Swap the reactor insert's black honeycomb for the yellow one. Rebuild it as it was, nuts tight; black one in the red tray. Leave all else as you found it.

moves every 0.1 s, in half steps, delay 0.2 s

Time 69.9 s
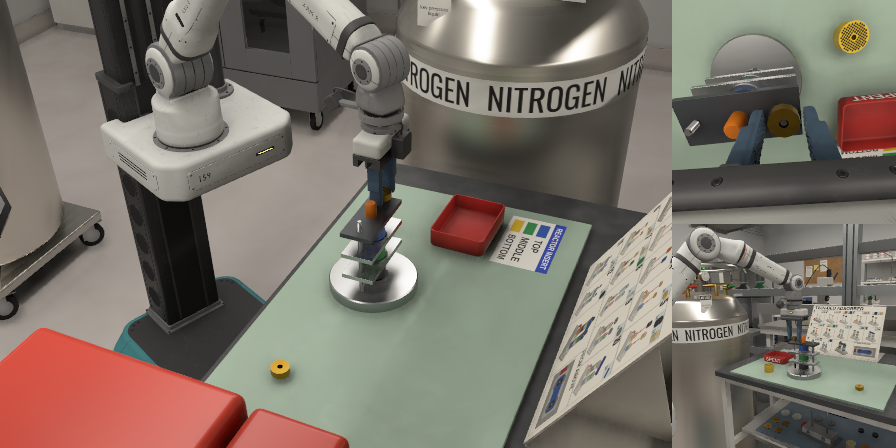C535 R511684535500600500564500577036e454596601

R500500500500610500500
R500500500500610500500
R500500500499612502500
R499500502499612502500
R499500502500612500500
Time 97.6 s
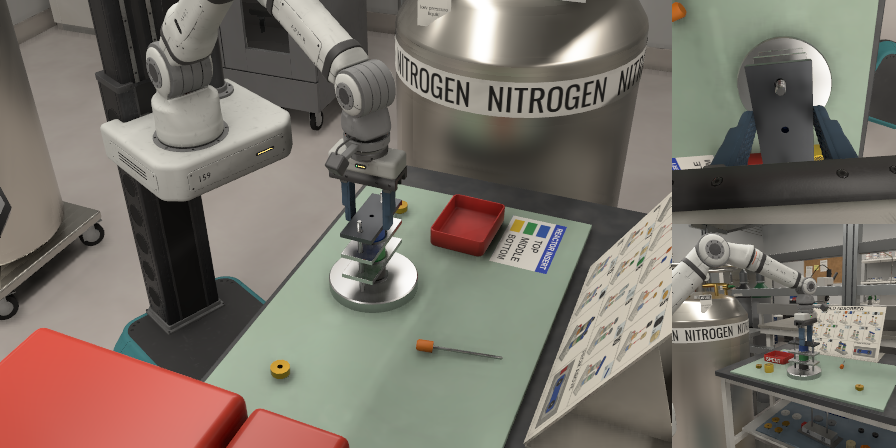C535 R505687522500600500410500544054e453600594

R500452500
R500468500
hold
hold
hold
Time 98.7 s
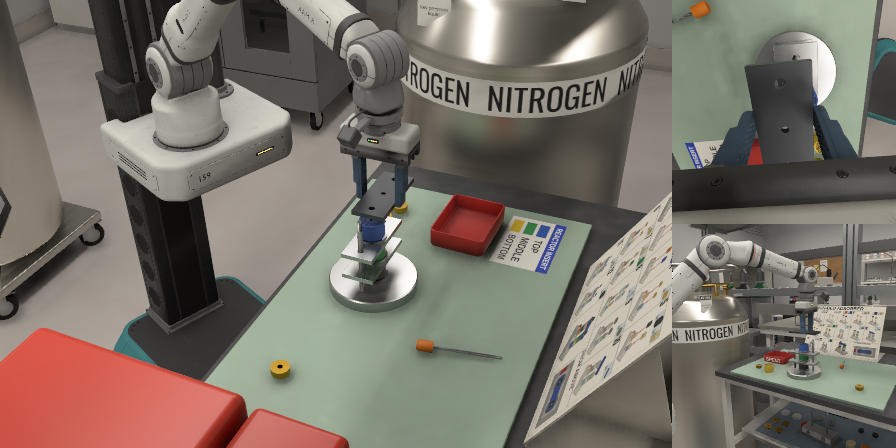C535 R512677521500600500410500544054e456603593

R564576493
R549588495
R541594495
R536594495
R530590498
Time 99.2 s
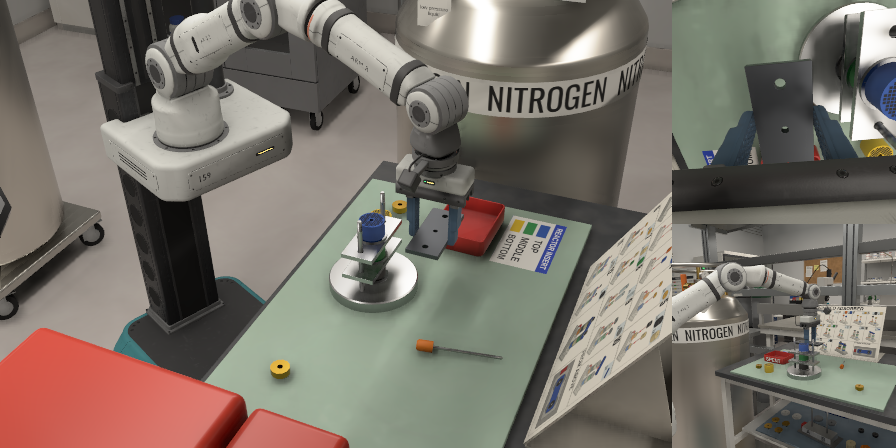C535 R532698518500600500410500544054e472625585

R521578498
R511556499
R502536501
R498516501
hold
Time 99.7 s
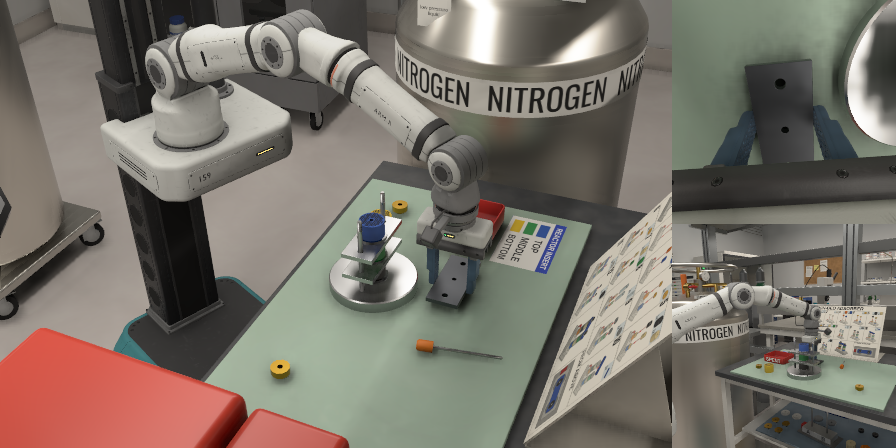C535 R538718517500600500410500544054e476637582

hold
R498504499500500500514
hold
hold
hold
hold
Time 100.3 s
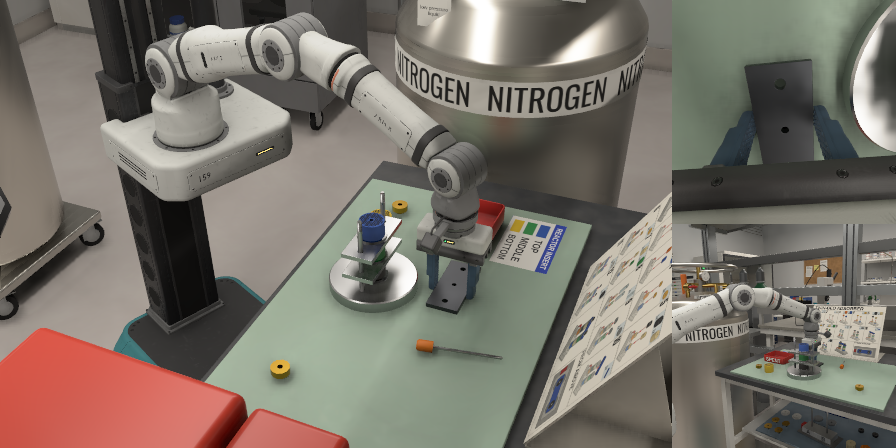C535 R538720517500600500410500544059e477638582

hold
R500490500
R500470500
R494444500
R485424502
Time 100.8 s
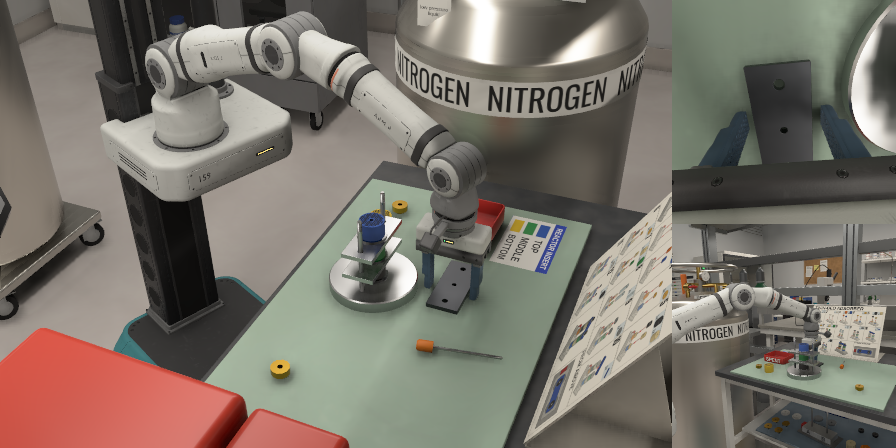C535 R538719517500600500410500544068e476637582

R476412504
R470408504
R465408505
R463408506
R450418507
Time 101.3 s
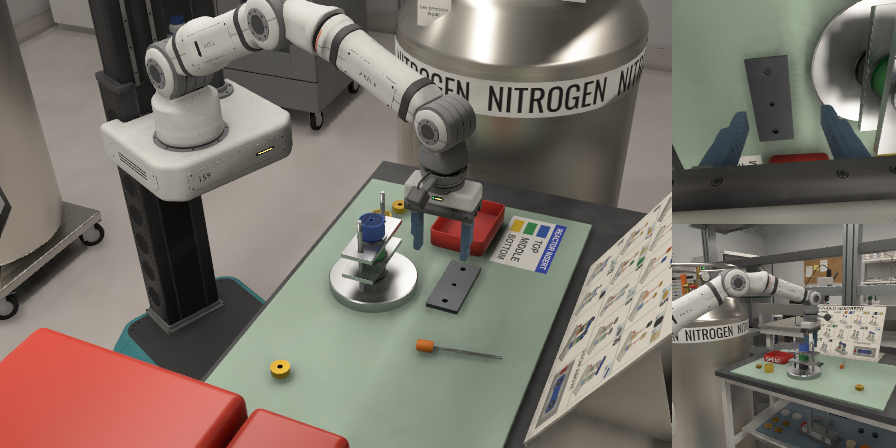C535 R531695518500600500410500544068e470622586

R431436510
R420458511500498500500
R416476512
R425488511
R442492507
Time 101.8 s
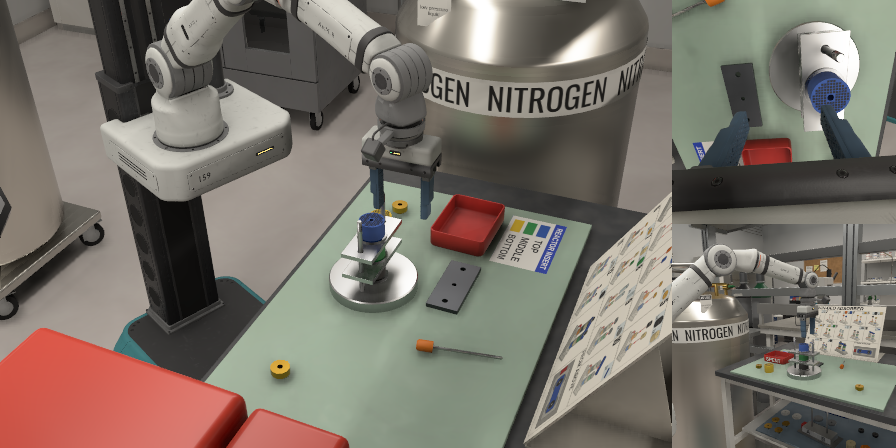C535 R513680521500600499410501543068e457604593

R467496506
R487500503
hold
hold
hold
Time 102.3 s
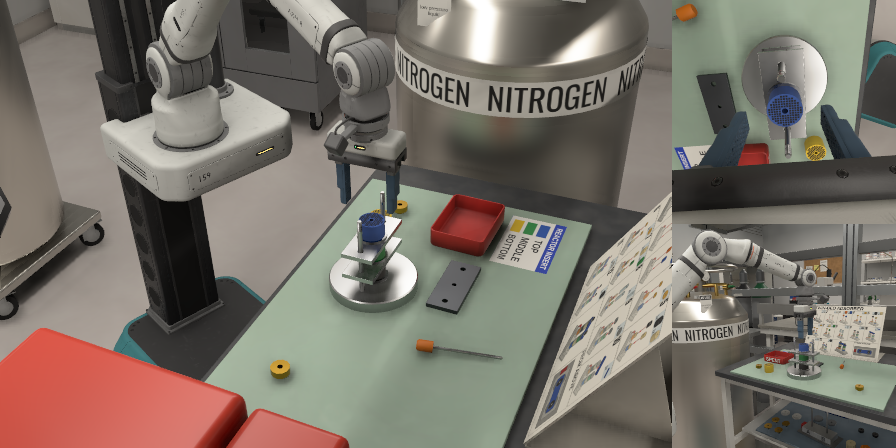C535 R505679522500600500410500543068e452599595

R500520500
R498544499500502500500
R499564498
R498570499
R498558499
R500538500
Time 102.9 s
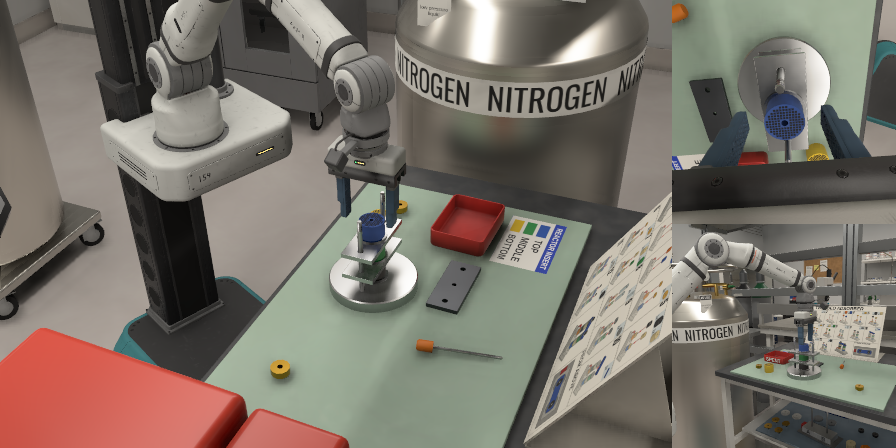C535 R505690522500600500410500544068e453602593

R500518500
R499508502
hold
hold
R500498500500500500472
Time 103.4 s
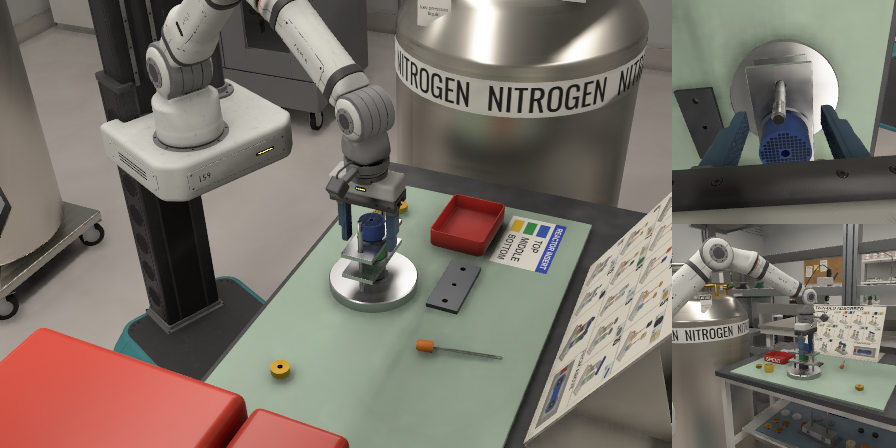C535 R504697522500600500410500544068e454603591

hold
hold
R500500500
hold
hold
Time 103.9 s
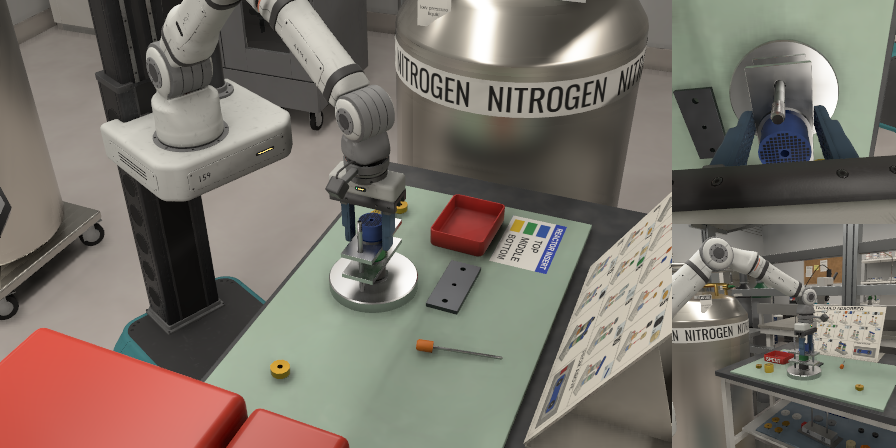C535 R504697522500600500410500544054e454603591

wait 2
R500486500
R500472500
R500456500
R499444502
R500440500
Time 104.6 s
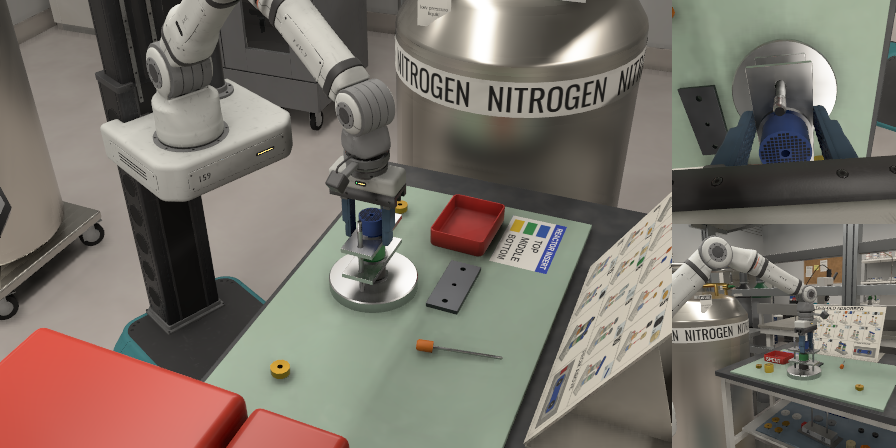C535 R504692522500600500410500544054e453602592

R500442500
R500450500
R500460500
R500476500
hold
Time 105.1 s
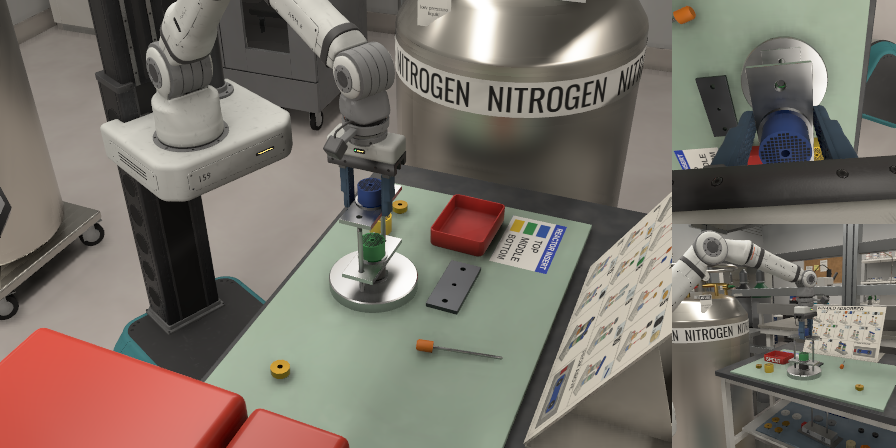C535 R505679522500600500410500544054e452599595

hold
R482498489
R462496473
R441496457
R429498448
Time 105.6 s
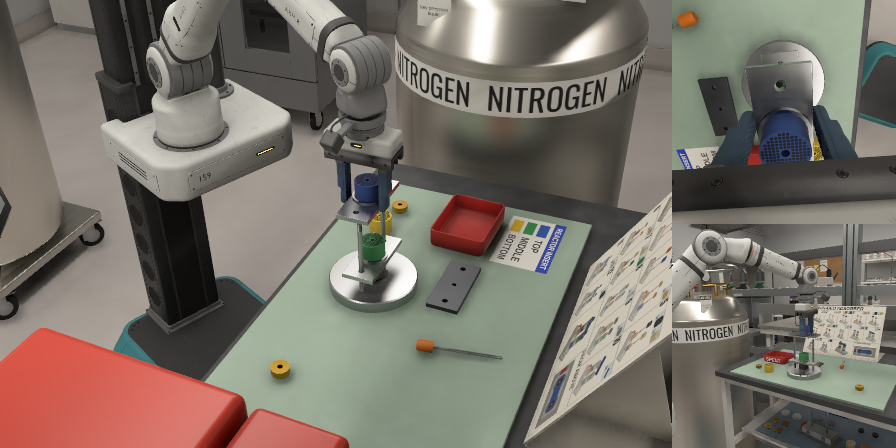C535 R502678520500600500410500544054e451599595

R424504444
R424516444
R436544454
R452570464
R464586474
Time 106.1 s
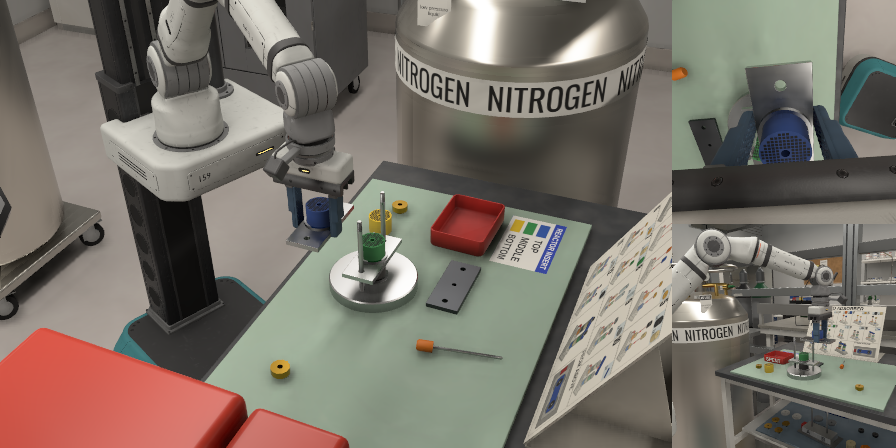C535 R481682505500600500410500544054e442601586

R469590477
R468592479
R470590479
R475584485
R482572489
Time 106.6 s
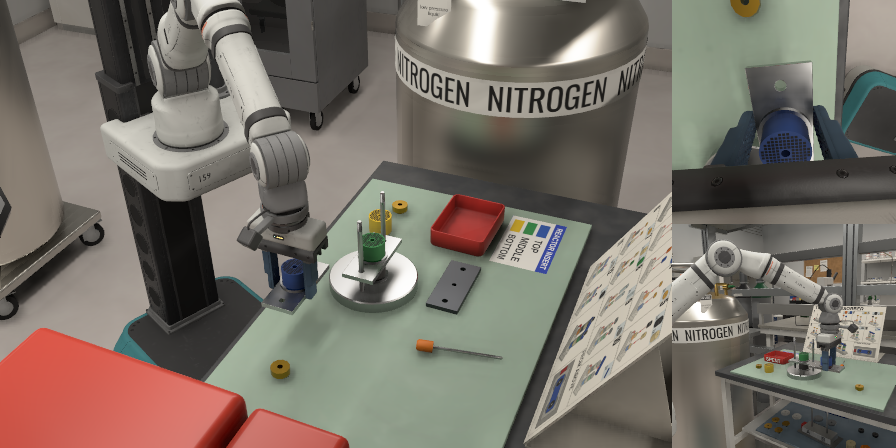C535 R473707498500600500410500544054e441610577

R491552495
R498534499
R499516502
hold
hold
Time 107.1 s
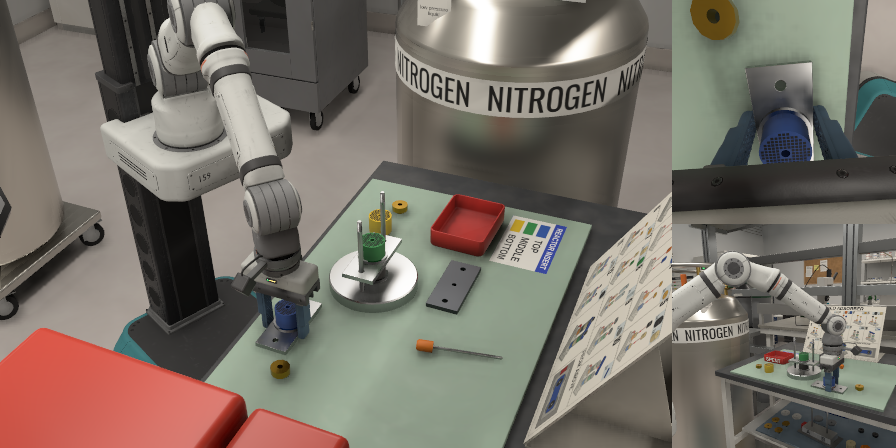C535 R470720497500600500410500544054e441616572

R500502500500502500514
hold
hold
hold
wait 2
R502486501
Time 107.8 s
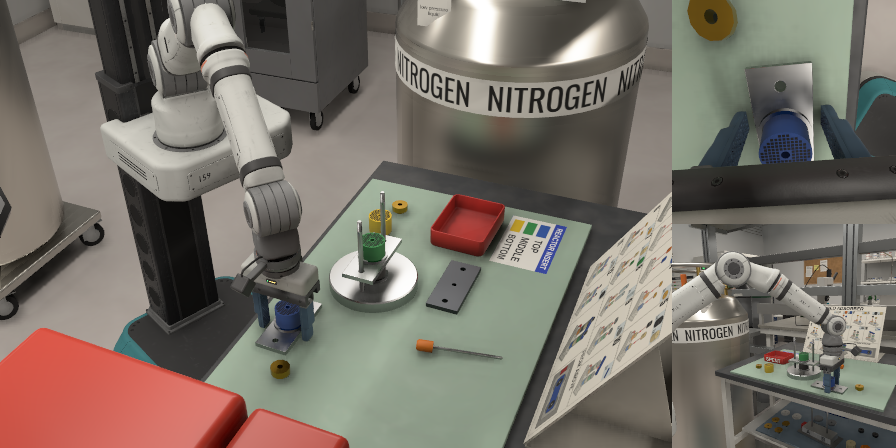C535 R470721497500600500411500545068e441616572

R501462502
R509436506
R521414516500498500500
R531402523
R536400528
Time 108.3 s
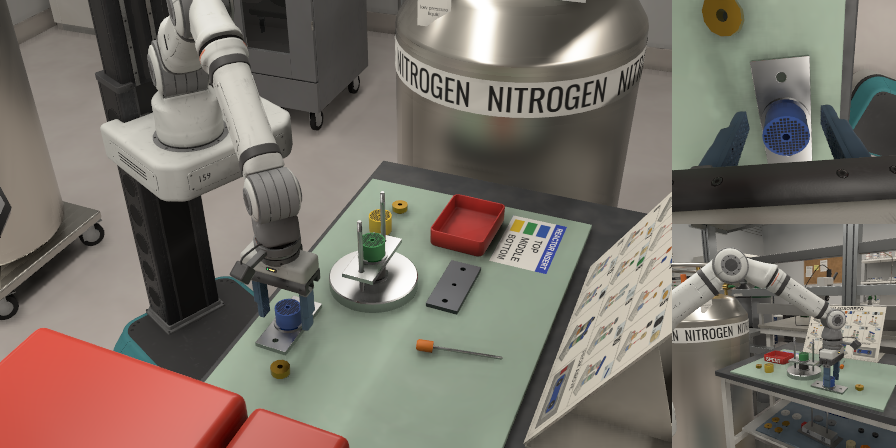C535 R471711498500600500411500545068e441611577

R543404532
R552412537
R562426546
R572442555
R579456561502498501500
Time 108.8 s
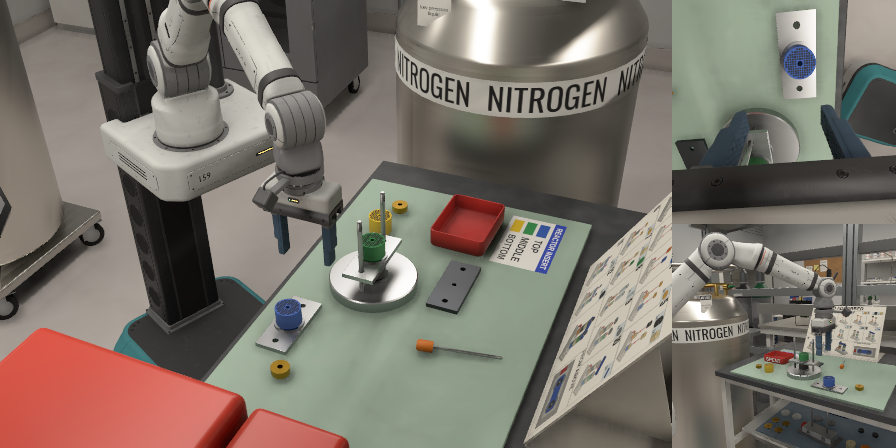C535 R482687505500600499410500544068e443602586

R581470561
R567488549
R543510532
R521518516
hold
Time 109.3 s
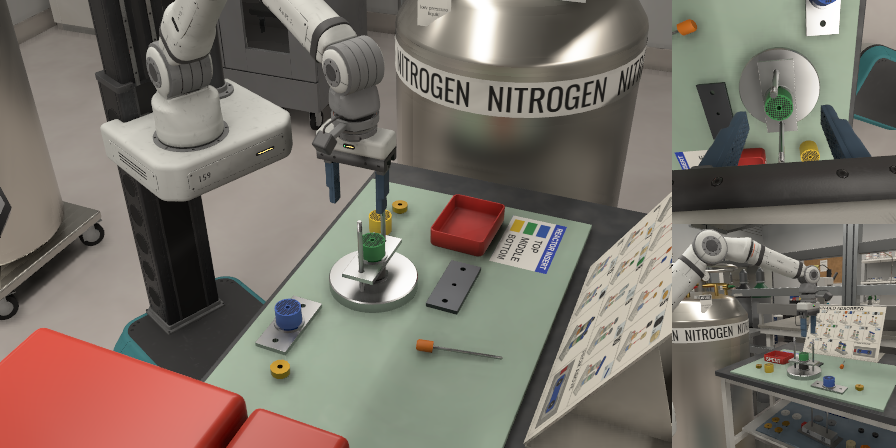C535 R503677521499600500410500543068e451599595

hold
R500500500
R500500500
R500512500
R498532499
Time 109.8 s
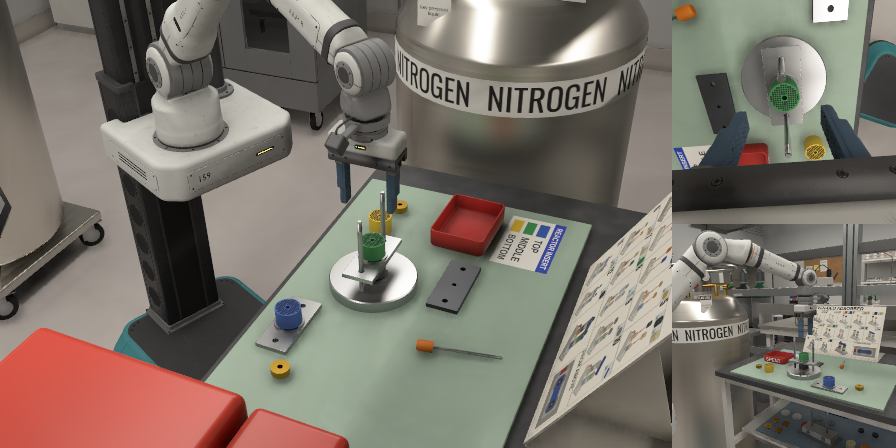C535 R505679522500600500410500543068e452599595

R498556499
R500578500
R500588500
R500584500
R498568499
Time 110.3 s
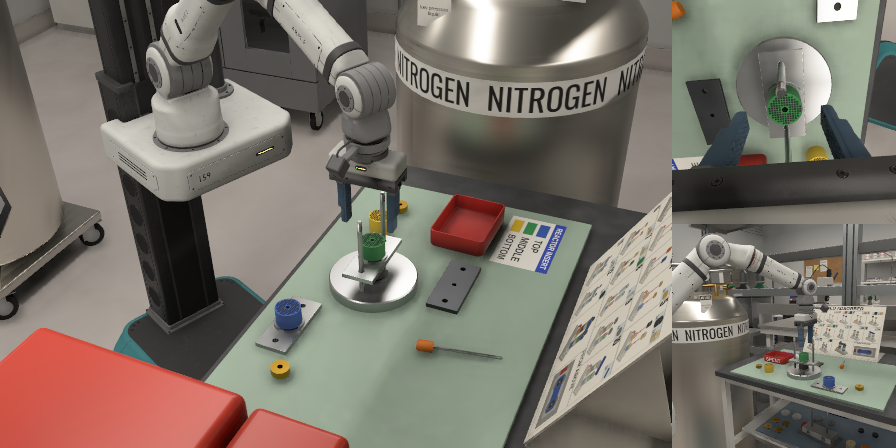C535 R505693522500600500410500543068e454603591

R498546501
R500526500
R500510500
R500504500
hold
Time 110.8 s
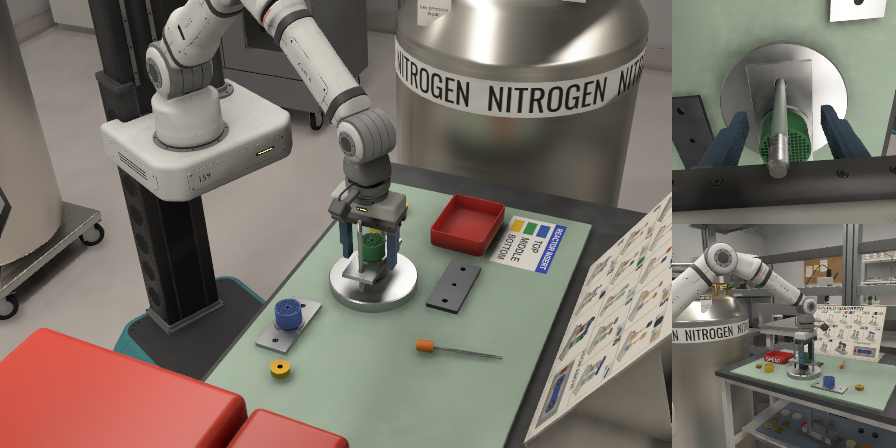C535 R505707522500600500410500543068e456607589

hold
R499498502500502500472
hold
hold
hold
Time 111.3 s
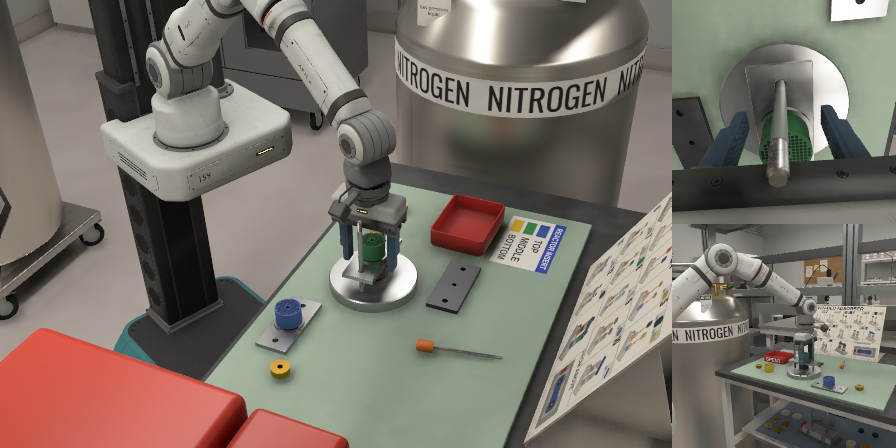C535 R505707522500600500410500544064e456607589

hold
hold
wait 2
R500484500
R500466500
R500446500
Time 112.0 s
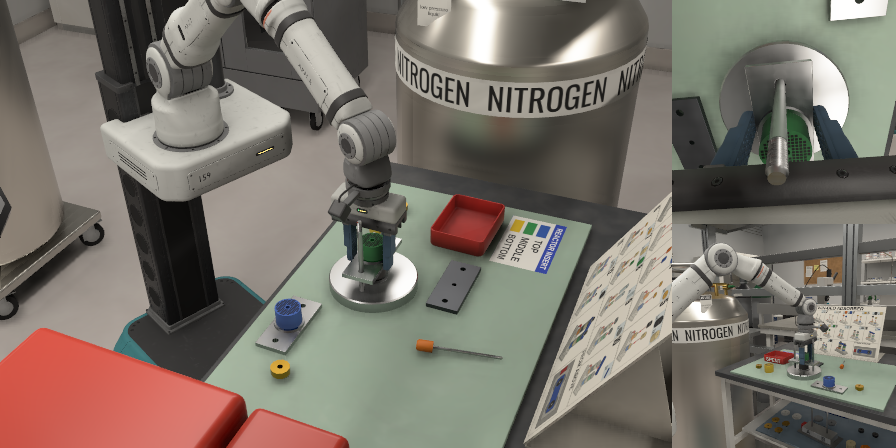C535 R505707522500600500410500544054e456606589

R500436500
R501434498
R500434500
R500434500
R500436500
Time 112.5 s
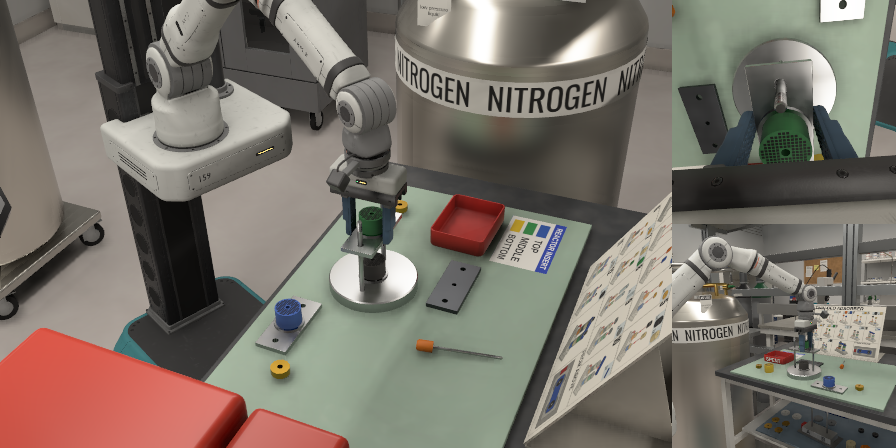C535 R505691522500600500410500544054e453602593

R500444500
R500454500
R500472500
hold
hold
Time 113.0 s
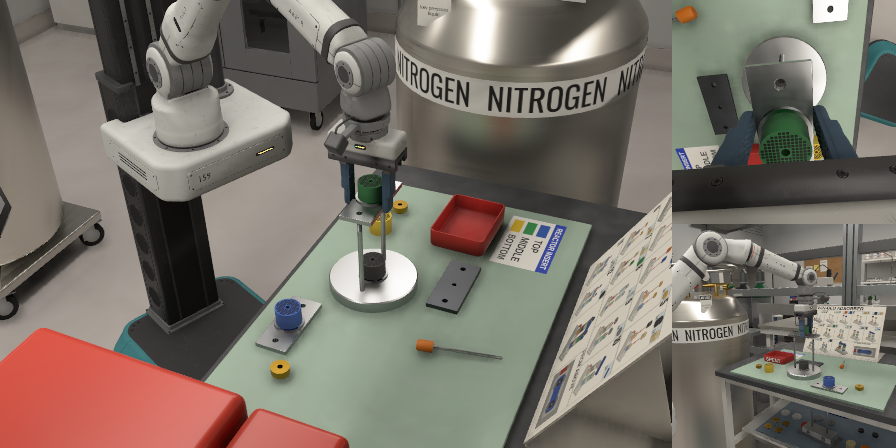C535 R505678522500600500410500544054e452599595

R495492480500504500500
R489484456500510500500
R482480429500514500500
R479480411500518500500
R478492405500524500500
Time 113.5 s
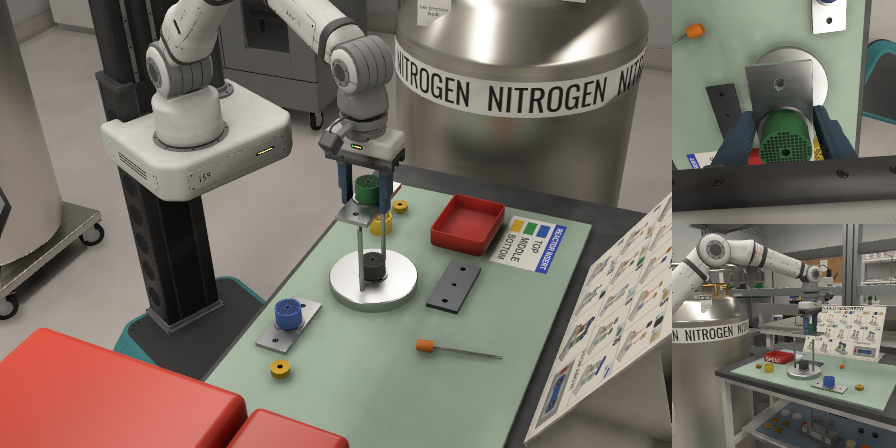C535 R503675513500600500413500550054e452604589

R479514409500526500500
R484550429498526499500
R488580451498524499500
R491596466500522500500
R492600469500522500500
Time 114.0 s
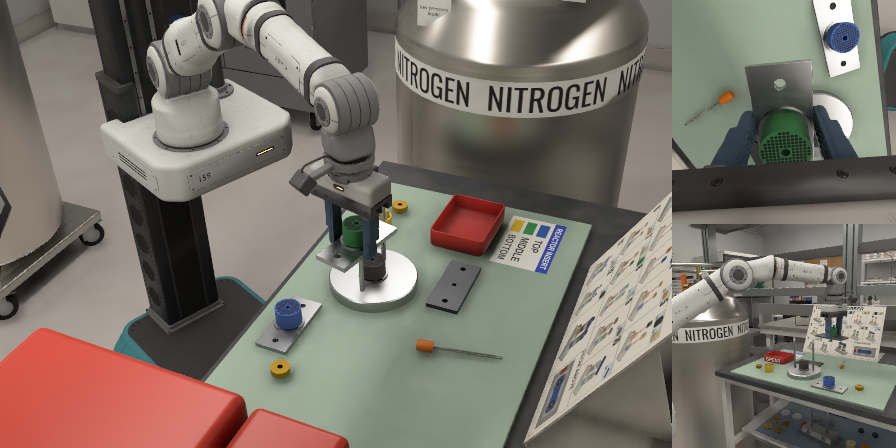C535 R497684492500600500427500568054e453622574

R494600469498522499500
R493596471498522499500
R492588475500518500500
R495580482500514500500
R498560491
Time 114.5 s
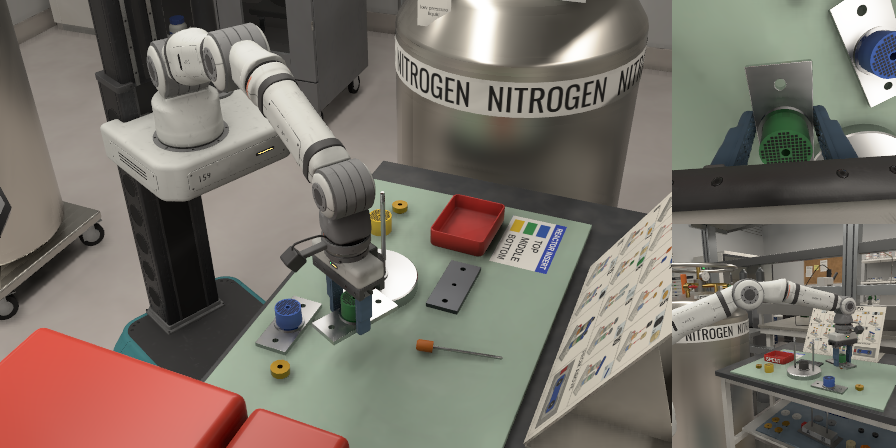C535 R495711484500600500442499581054e454638566

R498536499
R499514502
hold
R500502500
hold
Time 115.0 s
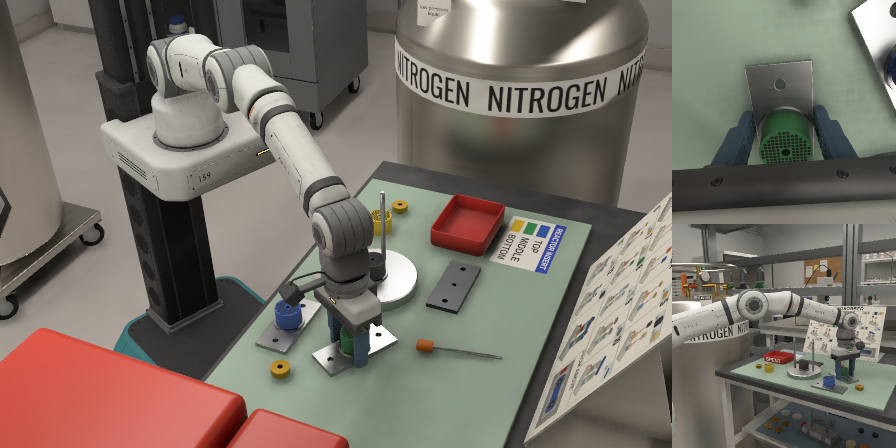C535 R495720483500600500444500583054e455643564

R500504500500500500514
hold
hold
hold
R500498500
R502478501501502498500
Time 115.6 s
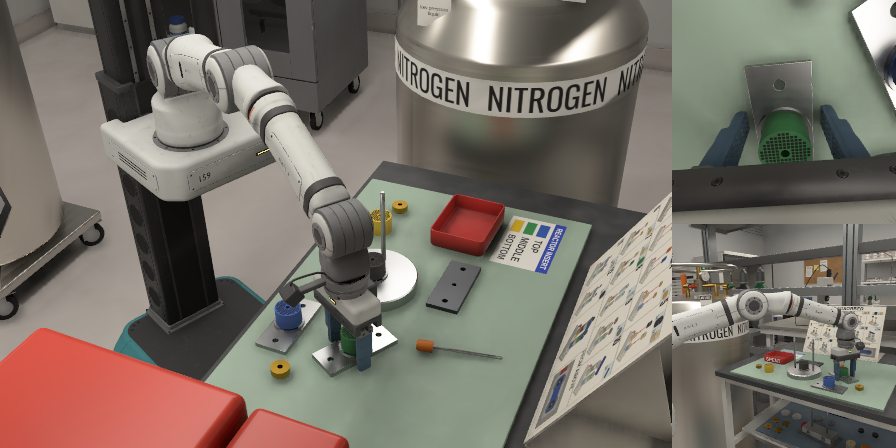C535 R495720483500600500444500583067e455643564

R501454504499504498500
R500428515498512493500
R502414523495520488500
R502410530494526484500
R503414534495528482500
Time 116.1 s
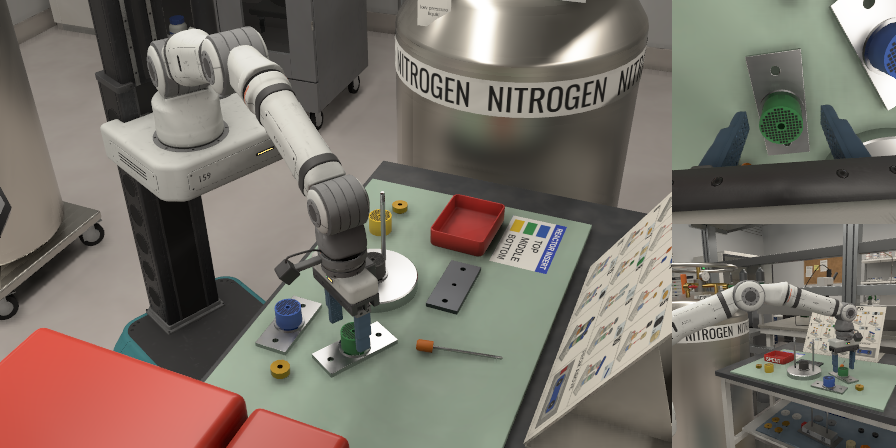C535 R496709485504600498450503587068e453636566

R503416536497528481500
R503416536497528481500
R503418536498530479500
R504428540498530479484
R502450552499528479500
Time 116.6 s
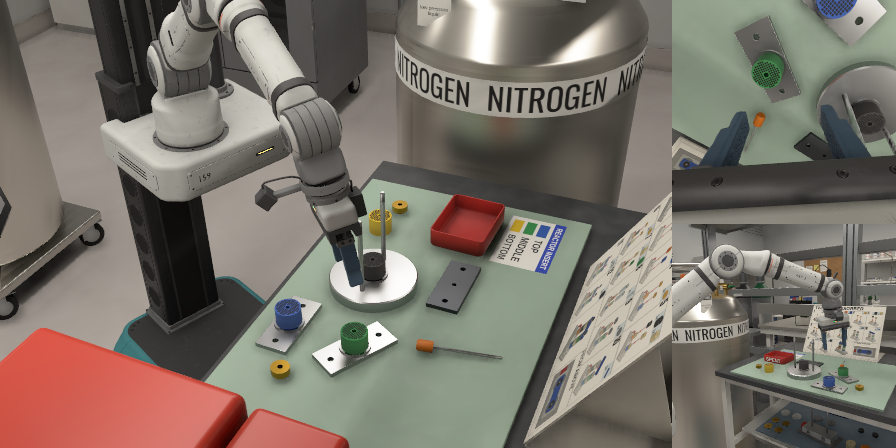C535 R497684495522597490479515597068e445606582

R501474565501526480500
R502496575502526478500
R503512582502528478500
R502518583504528476500
R501524581504526476500
